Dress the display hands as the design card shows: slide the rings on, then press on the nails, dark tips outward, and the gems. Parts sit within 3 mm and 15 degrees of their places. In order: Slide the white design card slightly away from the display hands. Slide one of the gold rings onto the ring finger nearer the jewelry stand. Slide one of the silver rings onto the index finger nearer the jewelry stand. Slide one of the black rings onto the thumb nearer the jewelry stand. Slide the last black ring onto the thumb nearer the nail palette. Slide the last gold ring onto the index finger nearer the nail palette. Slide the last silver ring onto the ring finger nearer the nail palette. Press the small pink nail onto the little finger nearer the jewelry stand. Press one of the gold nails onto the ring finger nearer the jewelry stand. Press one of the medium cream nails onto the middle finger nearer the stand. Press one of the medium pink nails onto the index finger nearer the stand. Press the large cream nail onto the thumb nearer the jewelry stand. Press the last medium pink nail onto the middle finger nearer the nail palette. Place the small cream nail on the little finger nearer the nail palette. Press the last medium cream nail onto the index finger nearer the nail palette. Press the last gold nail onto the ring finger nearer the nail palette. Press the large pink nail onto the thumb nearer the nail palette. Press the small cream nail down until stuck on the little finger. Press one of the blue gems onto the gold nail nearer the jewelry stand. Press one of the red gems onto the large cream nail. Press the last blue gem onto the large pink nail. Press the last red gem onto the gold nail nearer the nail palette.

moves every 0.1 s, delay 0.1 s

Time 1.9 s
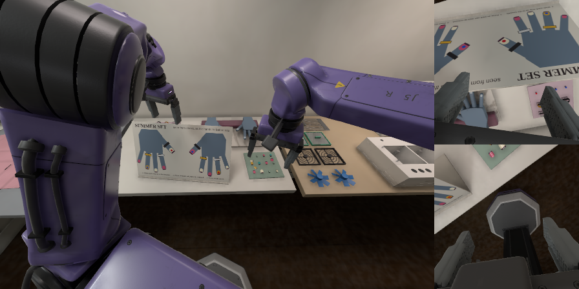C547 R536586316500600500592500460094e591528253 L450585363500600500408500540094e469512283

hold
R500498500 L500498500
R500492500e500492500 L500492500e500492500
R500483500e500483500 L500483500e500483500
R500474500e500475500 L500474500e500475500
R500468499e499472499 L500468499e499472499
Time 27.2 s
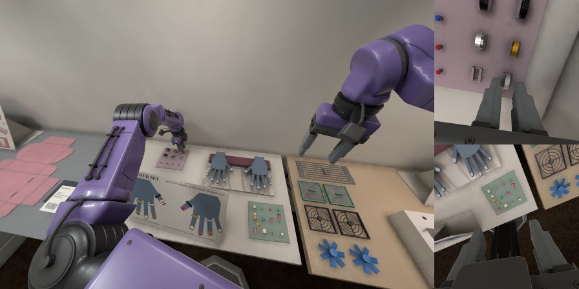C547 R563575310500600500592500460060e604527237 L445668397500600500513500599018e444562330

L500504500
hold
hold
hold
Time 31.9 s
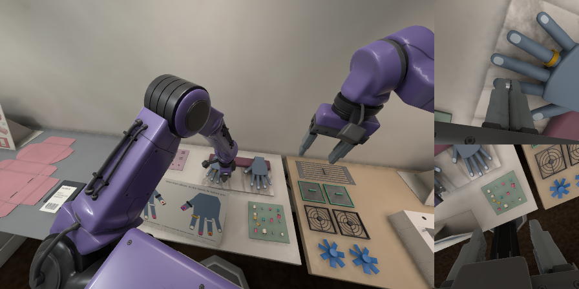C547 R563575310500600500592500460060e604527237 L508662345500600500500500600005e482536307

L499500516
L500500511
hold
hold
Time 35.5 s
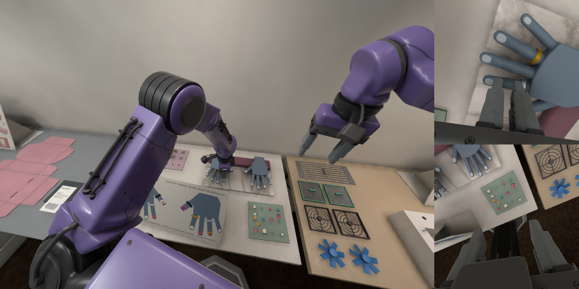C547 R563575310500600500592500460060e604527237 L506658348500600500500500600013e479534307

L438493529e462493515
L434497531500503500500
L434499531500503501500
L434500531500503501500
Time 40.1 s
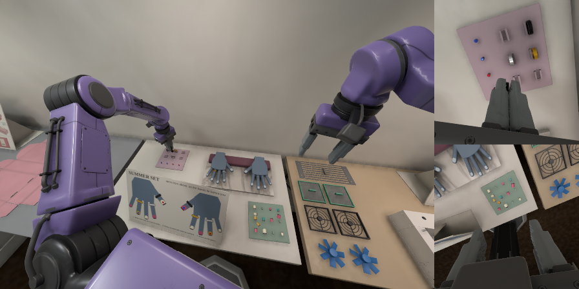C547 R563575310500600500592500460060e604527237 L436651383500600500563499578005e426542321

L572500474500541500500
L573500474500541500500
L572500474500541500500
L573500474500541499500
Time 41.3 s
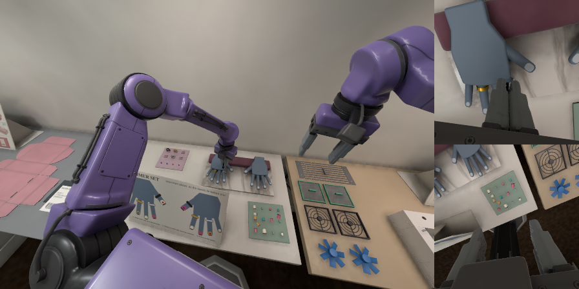C547 R563575310500600500592500460060e604527237 L511651357499600500582500443005e456541322

L536522487500532499500
L519520494500522499500
L506513498500512499500
L501506500
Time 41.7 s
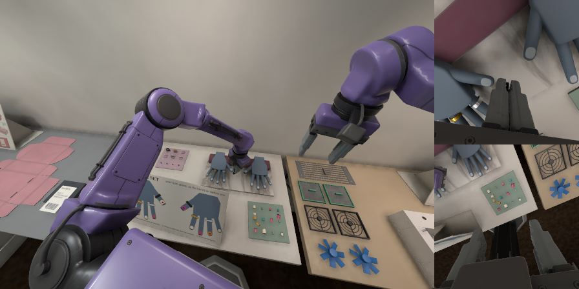C547 R563575310500600500592500460060e604527237 L523658352500600500556500417005e464550323

hold
hold
L500500500
hold
L499503501500499500500
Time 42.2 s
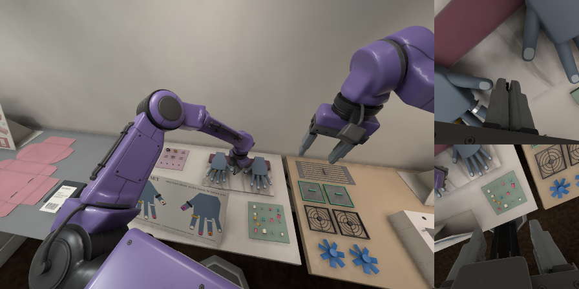C547 R563575310500600500592500460060e604527237 L524659352500600500554500416005e465551324

L498506502
L496507505
L495506508
L493504510
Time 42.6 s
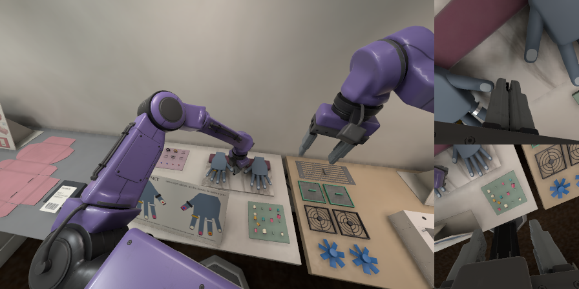C547 R563575310500600500592500460060e604527237 L523661353500600500555500416005e465552324

L492502511
L491500513
L490499515
L489500517
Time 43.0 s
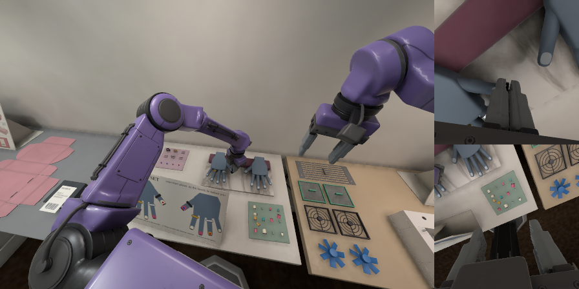C547 R563575310500600500592500460060e604527237 L521662357500600500555499416005e463554325

L489500517
L491501514
L494501510
L497500505
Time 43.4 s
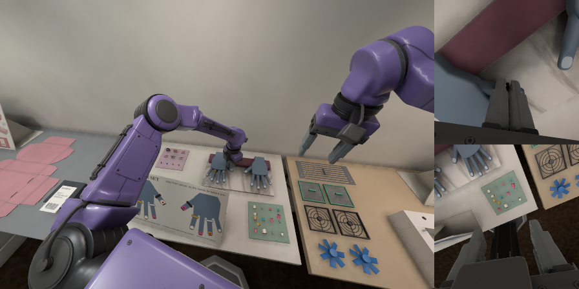C547 R563575310500600500592500460060e604527237 L517662362500600499555499416005e461556326

hold
hold
L500500500
hold
L500500500500500500510
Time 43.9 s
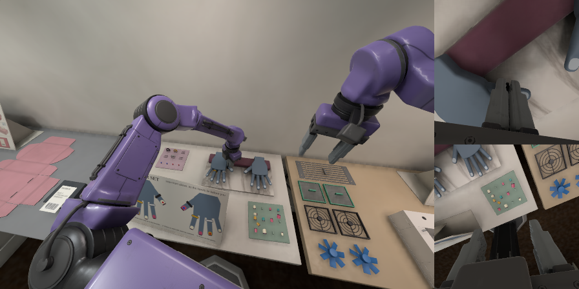C547 R563575310500600500592500460060e604527237 L516662364500600500555500416005e460556327

L500500500500500500507
hold
hold
hold
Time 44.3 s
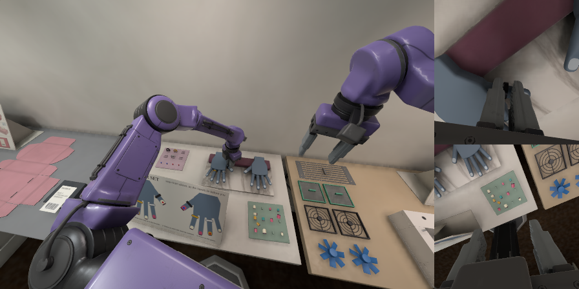C547 R563575310500600500592500460060e604527237 L516662364500600500555500416012e460556327

L500496500
L499491500500499500500
L493486502500495500500
L483484506500488500500
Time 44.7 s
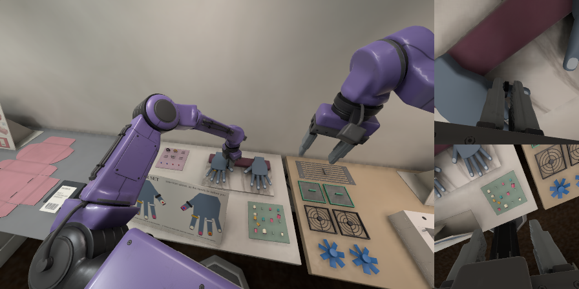C547 R563575310500600499592500460060e604527237 L516660364500600500555500417012e460555327

L463486513500476500500
L446488521500464500506
L434493525500457501500
L430497527500454501500
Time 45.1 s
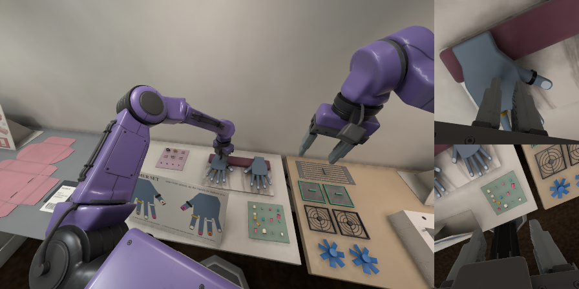C547 R563575310500600500592500460060e604527237 L503655369501600500578500437018e453550326

L429500527500454501500
L430500527500453500500
L430500526500454500500
L430500527500454500500
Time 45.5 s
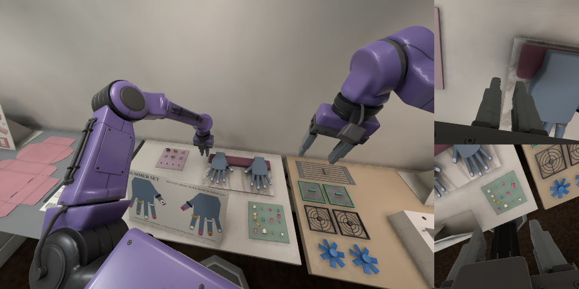C547 R563575310500600500592500460060e604527237 L479655378500600500599500488018e442547325

L429500527500454501500
L429500527500454501500
L430500527500454501500
L430500526500454500500
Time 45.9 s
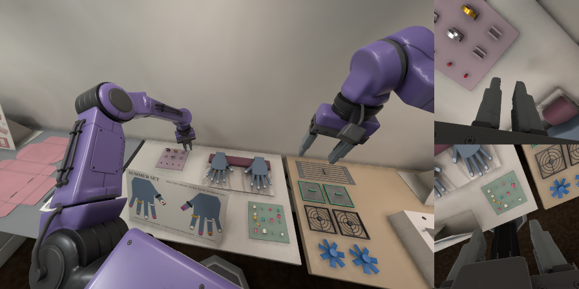C547 R563575310500600500592500460060e604527237 L455655387500600500591500542018e434548325

L430502527500454500500
L431505526500454500500
L438514523500454501500
L449521519500456501500
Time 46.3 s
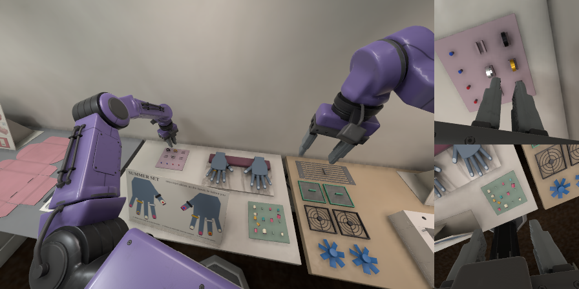C547 R563575310500600500592500460060e604527237 L430656397501600499554500584018e427554326

L467524513500465501500
L483521507500476500500
L495514503500487500500
hold
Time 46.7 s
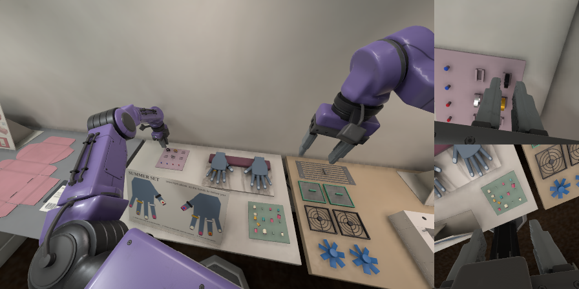C547 R563575310500600500592500460060e604527237 L419664401501600499517501599018e426566328

hold
hold
hold
L500504500501502501500
L500508500501503501500
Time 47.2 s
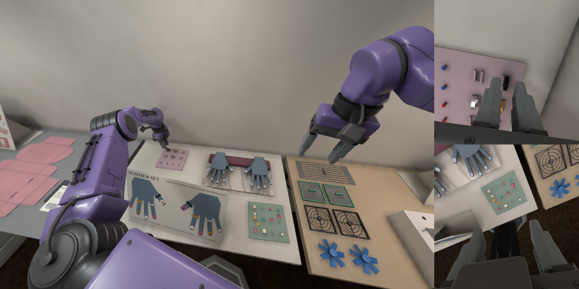C547 R563575310500600500592500460060e604527237 L419665401501600499514501599018e426568329

L500512500501503501500
L500512500
L500511500
L500508500
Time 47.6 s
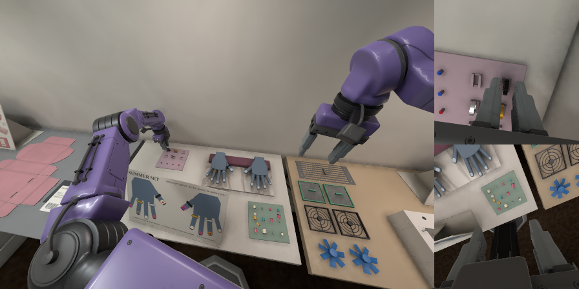C547 R563575310500600500592500460060e604527237 L419668401500600500517500599018e427570329

hold
L500501500
hold
L500500499500500500482
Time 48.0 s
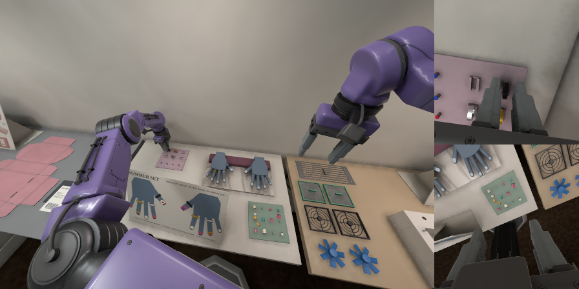C547 R563575310500600500592500460060e604527237 L419670401500600500517500599018e427572329

hold
hold
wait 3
L500492500
L500484500
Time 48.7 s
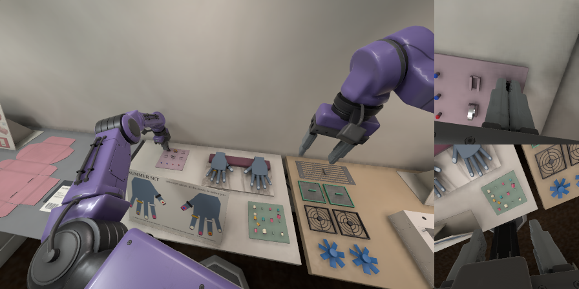C547 R563575310500600500592500460060e604527237 L419670401500600500517500599005e427571329

L501475500500501500500
L505471497500503500500
L518463492500506500500
L533459485500509500500
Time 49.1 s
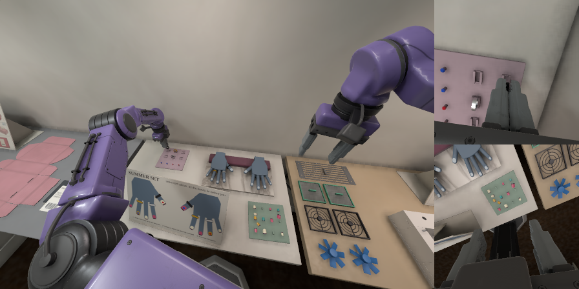C547 R563575310500600499592500460060e604527237 L419663401500600501518500598005e426565328

L550465478500511500500
L560477472499511500500
L566490469499511500500e529466491
L568496469499511500500
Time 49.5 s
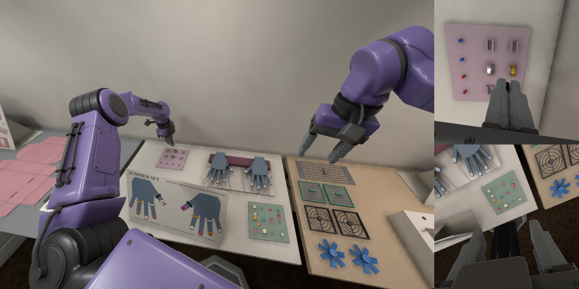C547 R563575310500600499592500460060e604527237 L434651395500600501529499596005e430549325

L568500469499511500500
L568500469499511500500
L568500469500512500500
L567499469500512499500
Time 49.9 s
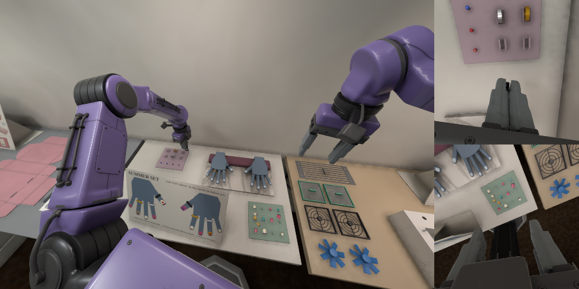C547 R563575310500600499592500460060e604527237 L457651384499600501542500591005e441540322

L567500470500511499500
L567500470500511499500
L567500470500511500500
L567500469500511500500
